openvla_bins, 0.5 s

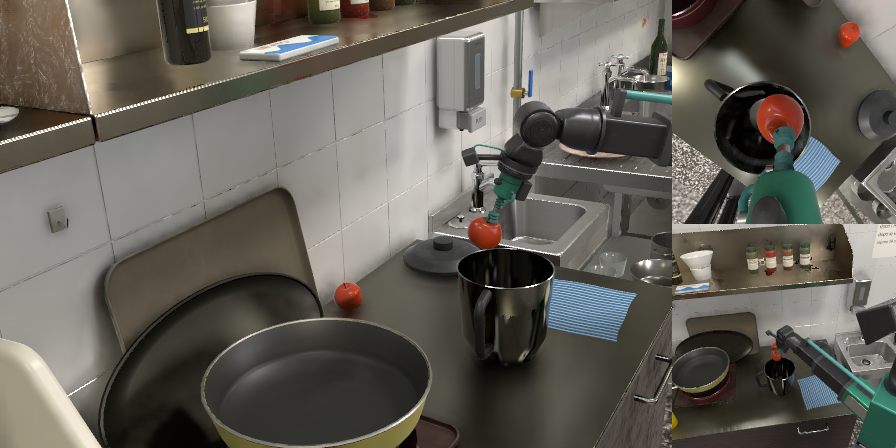R 280 -5 1363, -33 86 39, -38 -50 78, 0. Camera 762, -6 -93 -36

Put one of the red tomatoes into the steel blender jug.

133 139 130 128 128 128 0
